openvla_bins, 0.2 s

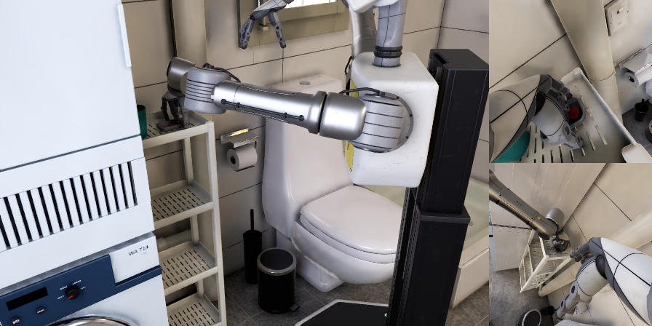R 61 -375 1388, 3 90 44, -98 -5 17, 104, tips 9 -10 133, 25 112 135, 7 113 135, -11 113 131. L -220 -143 1523, 10 87 48, 56 35 -75, 55, tips 11 -1 134, 25 -101 135, 5 -45 121, -11 -101 131. Camera 1534, -3 -90 -44

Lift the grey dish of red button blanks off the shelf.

128 128 128 128 128 128 255 128 128 128 128 128 128 128 128 128 128 128 128 128 128 128 128 128 128 130 128 127 128 128 132 128 128 128 128 128 133 128
